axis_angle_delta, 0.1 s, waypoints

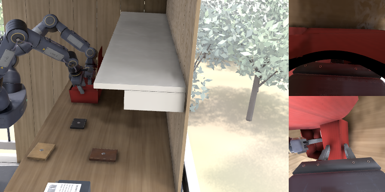R 509 -62 85, 25 42 -87, -12 -88 -46, 47. L 543 83 16, -6 -37 -93, -16 -91 37, 0. Base. Camera 584 -1994 836, 13 92 -38, 99 -12 5

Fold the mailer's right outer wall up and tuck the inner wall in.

right position: 0.1 0.3 -0.1; rotation: -0.91 -0.35 -0.20 1.5; gripper: 4.6
left position: -0.3 -0.1 -1.6; rotation: -0.94 0.29 0.19 1.1; gripper: 0.0
base: 0.0 0.0 0.0
